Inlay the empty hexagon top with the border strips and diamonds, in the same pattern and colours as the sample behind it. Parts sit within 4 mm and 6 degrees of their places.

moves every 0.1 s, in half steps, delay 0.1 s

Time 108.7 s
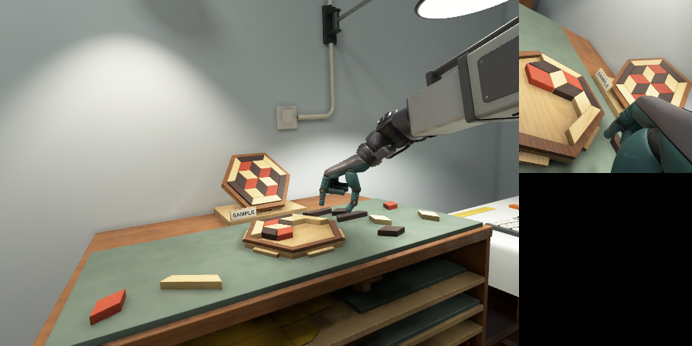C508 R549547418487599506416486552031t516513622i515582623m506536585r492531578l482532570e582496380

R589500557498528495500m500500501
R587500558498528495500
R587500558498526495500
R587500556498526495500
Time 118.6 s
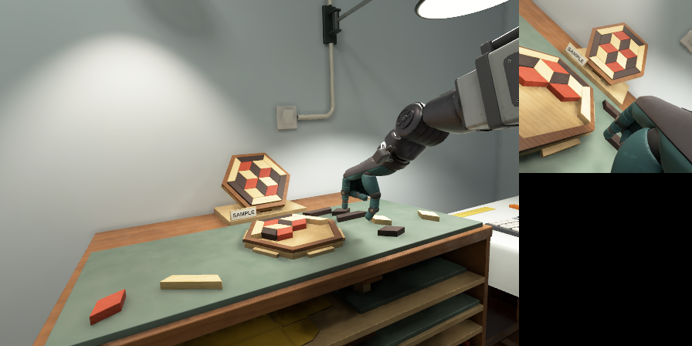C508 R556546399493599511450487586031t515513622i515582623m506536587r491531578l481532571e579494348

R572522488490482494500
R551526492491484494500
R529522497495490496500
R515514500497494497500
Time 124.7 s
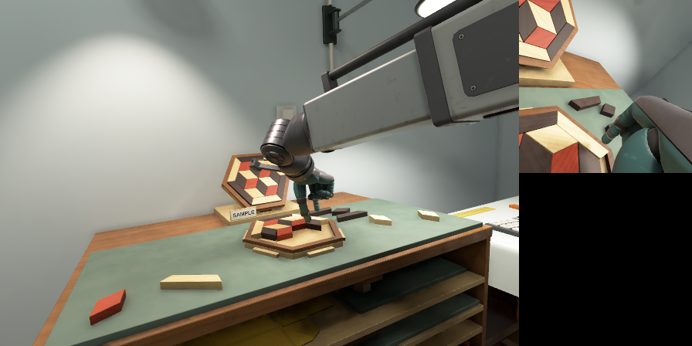C508 R531547408512598516559480578023t513516622i515575623m507533574r492529567l483531558e526498357

R601498523491494505500t501500500m500502507r499501505l499500505
R605500523493494506500m500501503r500501505l499501506
R603500522494494504500m499501503r500501503l500501502
R601502523492494503500m499501503r500501503l500501505
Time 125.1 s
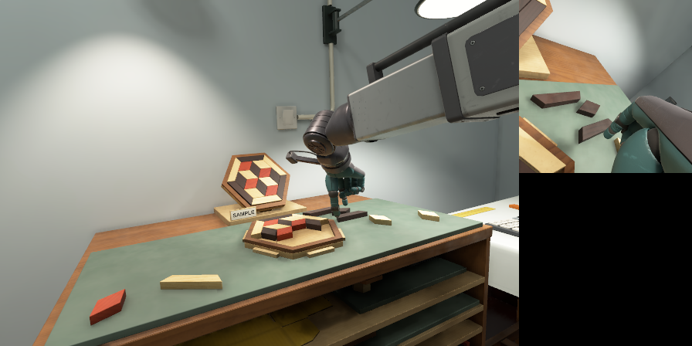C508 R549547411509599511557486581031t515513622i515582623m507535583r491530574l482532565e546495360

R597506522491494505500
R577516518494494504500
R553524513497496503500
R529522507497498501500
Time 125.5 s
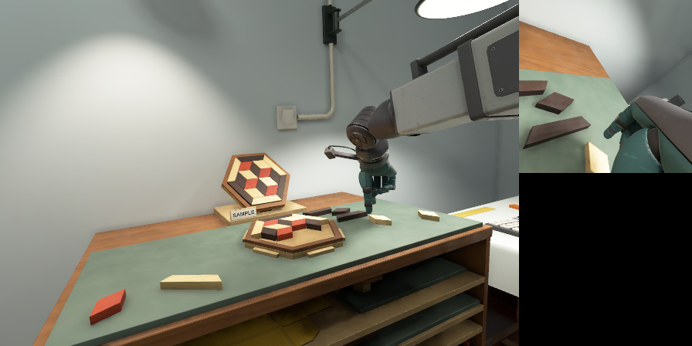C508 R569548415504600506553493584030t515514622i515582623m506536586r491531578l482532570e565495364

R514516503
R506508502
hold
hold
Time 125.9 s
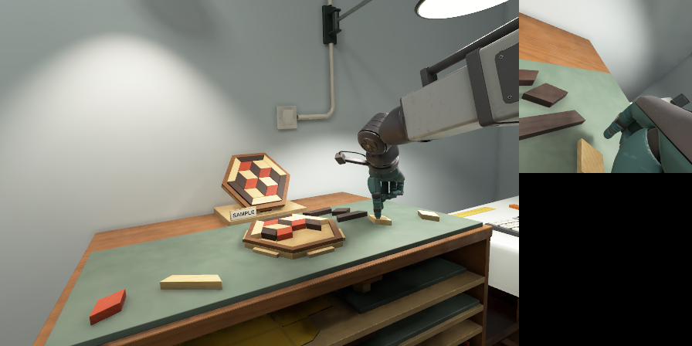C508 R575552416503600505552494585030t515514622i515582623m506536586r491531578l482532570e569497366

hold
R500516500t500502500i500495500
R500532500t500506500i500492500
R499530502t500509500i500489500
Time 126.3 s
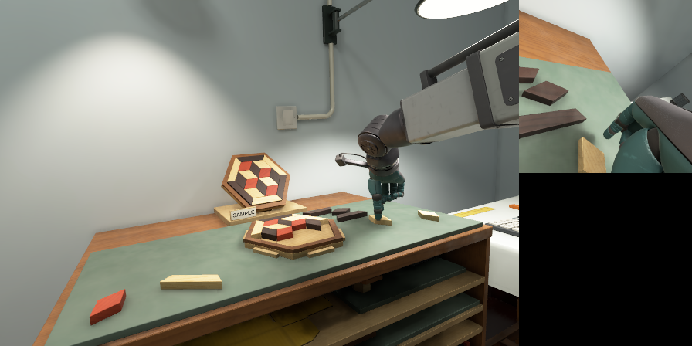C508 R575553416503600505552494585030t515514622i515581623m506536586r491531578l482532570e569498366

R499518502499500502500t500509500i500489500
Rt500507500i500490499
R500506500i500495500
Rt500498500i500499500
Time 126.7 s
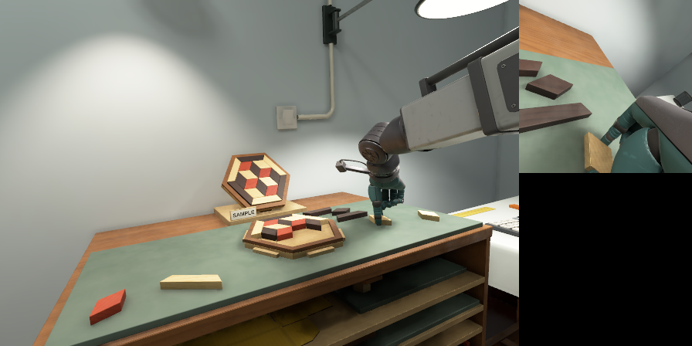C508 R575557416502600504552495585016t515521622i515568623m506536586r491531578l482532570e569501366

Rt500499500i500496500r500500499l501500500
Rt500503499i501490499m501499496r500499496l501499497
R499502502t501507498i502487497m501498496l502499496
R499494502501498498500i502489498m501498496r500499496
R497482501501494498500t501513497i502487497m500498496r500499496l502500496
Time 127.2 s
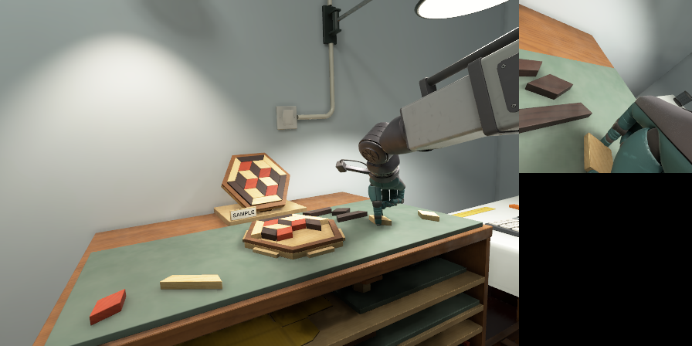C508 R575557416502600504552495585015t515521621i515566623m507535584r492531576l482532568e569501366

R493462497503486499500m500498496r500499496l501499496
R480450492503476497500m500499496r500499496
R449460482505464498500t501513498m500499496r500499496l501499496
R422478473507456499500m500499496r500499496l501500496
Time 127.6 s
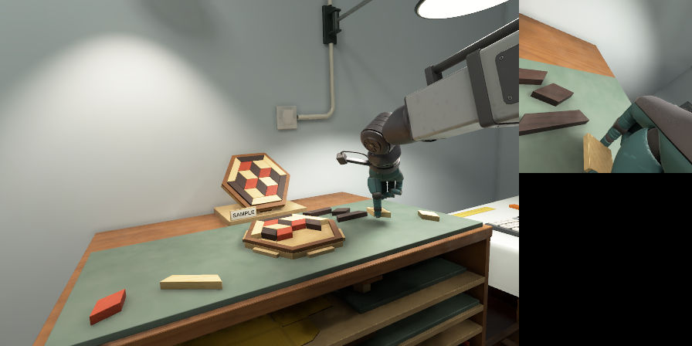C508 R573550415503600506543493590013t515521621i516565622m507533579r492530572l483531563e569496363

R408492467507454499500t501512498m500499496r500499496
R402498465507454499500m500499496r500499496l500500498
R398500464508454501500t501513497m500499496r500500496l500500498
R400502464507454503500
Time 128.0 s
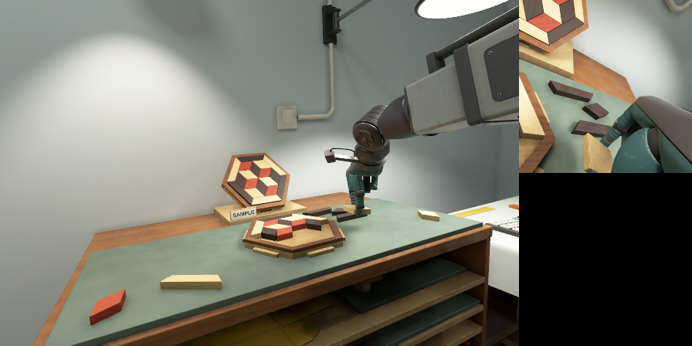C508 R555547409503599512512488599013t515521622i516565622m507532575r492528568l484530559e563494353

R402502465507454503500m500500497r500500497l500501499
R407502469506454502500
R422504473506460502500m500501498r500500497
R441506481505466504500
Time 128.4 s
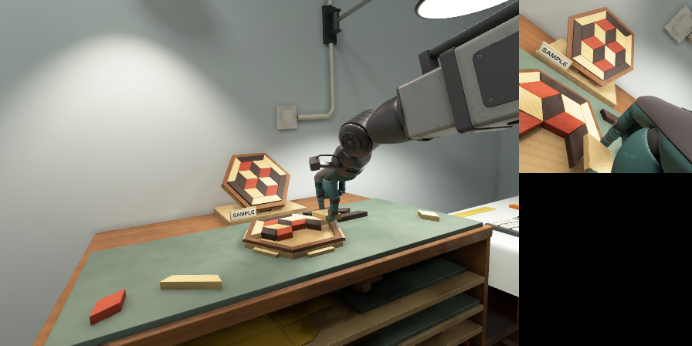C508 R537547403498599517484483597013t515521622i516565622m507532572r492528565l483531557e555496346

R462506487503476503500
R481504494501486503500
R492504499
hold
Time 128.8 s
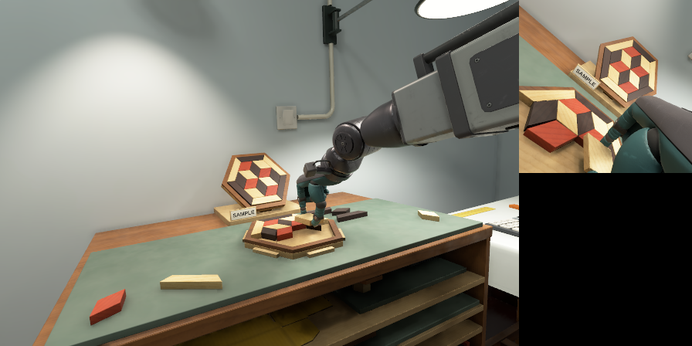C508 R525548399493598519463480591013t515521622i516565622m507533570r492528564l483531556e553497345

hold
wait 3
R502500501
hold
hold
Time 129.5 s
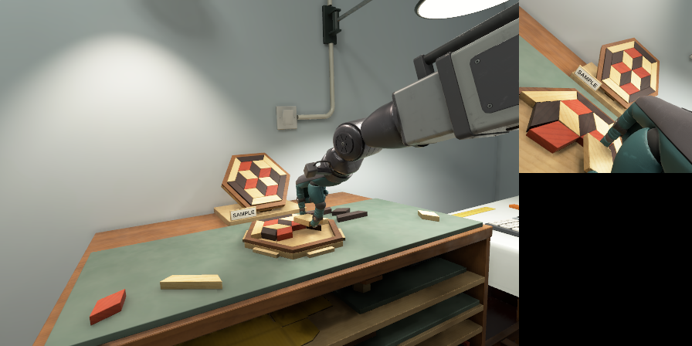C508 R525548399492598519462480590013t515521622i516565622m507533570r492528564l483531556e554498345

hold
R501508503499500502500
R501516503
R499520502499500502500
R499520502
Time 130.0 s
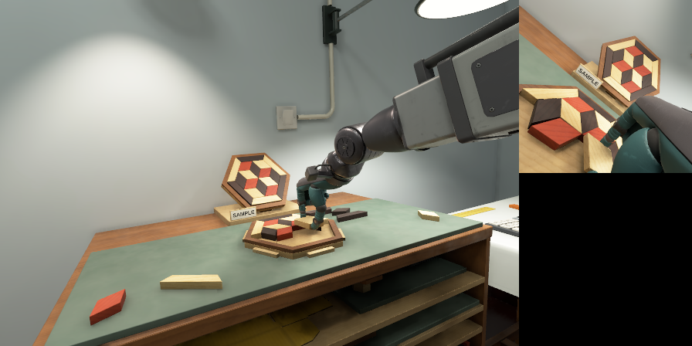C508 R525550399492598519463480590013t515521622i516565622m507533570r492528564l483531556e554499345

R498514506
R498506510
R497502512
R495502513t502513497i501490498
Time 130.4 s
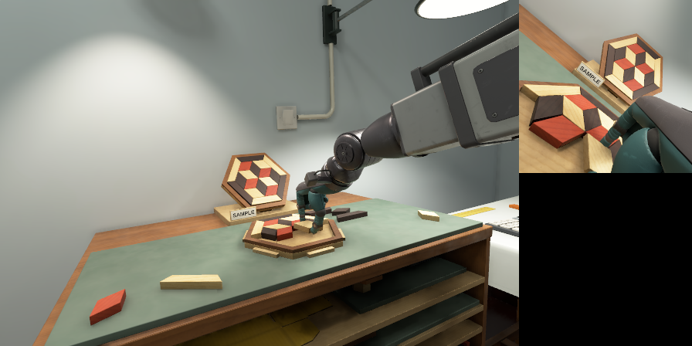C508 R525552399491598519463479590013t515520622i516564622m507533570r492528564l483531556e554501346

hold
R499502504
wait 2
Rt501507499i501494499r500500499
R500502500t500499500i500499500r500500501
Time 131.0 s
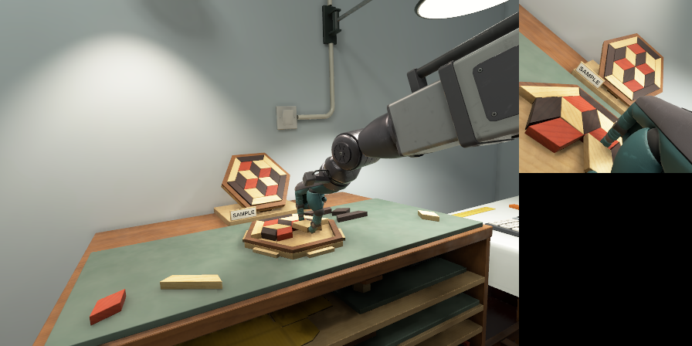C508 R524552401491598519463479590013t515520622i515565623m507533570r492528564l483531556e553501347

Ri500501500r499500500
Rt500499500r500500499
Ri500501500r500500499
R499498502t500499500i500502500
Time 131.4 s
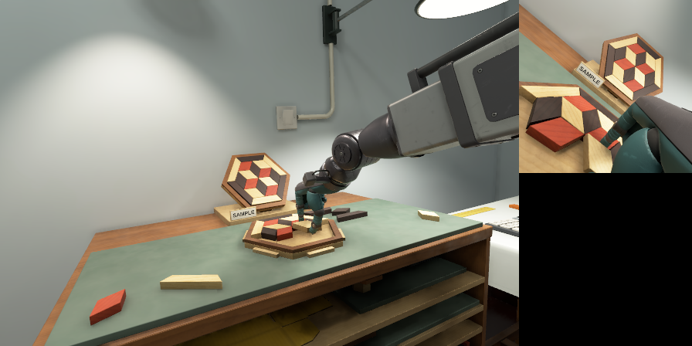C508 R524552401491598519463479590016t515518622i515566623m507533570r492528565l483531557e553501347

R499482502498502499500t500495500i500506500m500500501r500500501
R504468506498504499500t500492500i500514500m500502505r499501505l499501504
R523470529498510499500i500514500m500502510r499501506l500500505
R544484556496516499500t500497500m500500510l500500510
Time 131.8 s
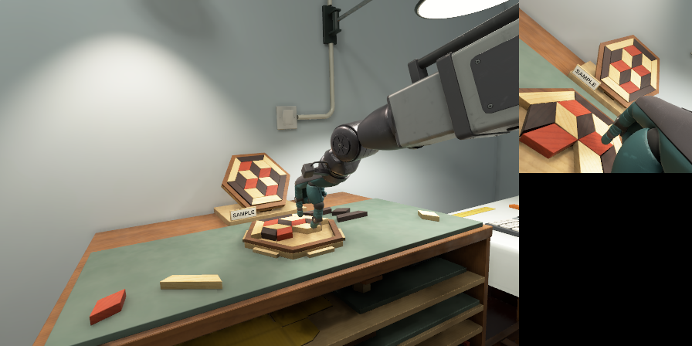C508 R525548401492598518465480591026t515513622i515575623m507533573r492529567l482532558e553498347

R560496576493522497500t500501500m499502511r500502508l500500506
R569498586491528496500l500501508
R572500589491530496500m499502505r500501503l500501506
R570500588493532497500r500501503
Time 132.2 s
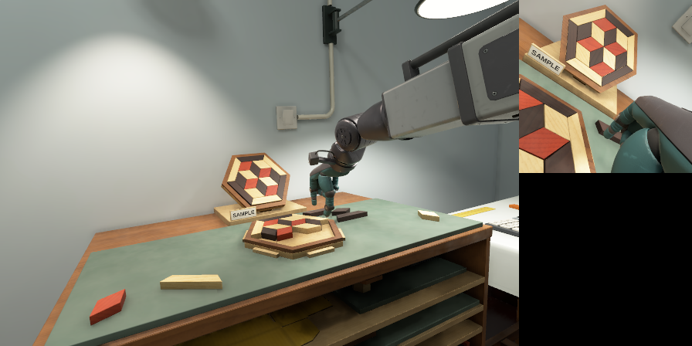C508 R538547417496599513481486597031t515513622i515582623m506535585r492531576l482532567e557495360

R569500586493532497500m500501502
R566502582493530497500
R554508569493526497500
R540514551494522498500
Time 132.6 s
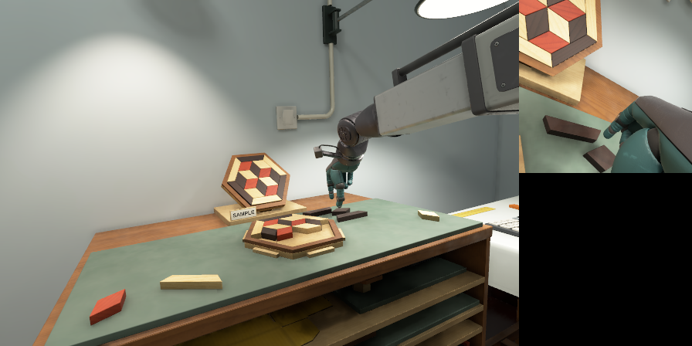C508 R552547434499600507502493600031t515513622i515582623m506536587r492532578l482532570e562494378

R526514532496516499500
R513510516498510499500
hold
R499502502
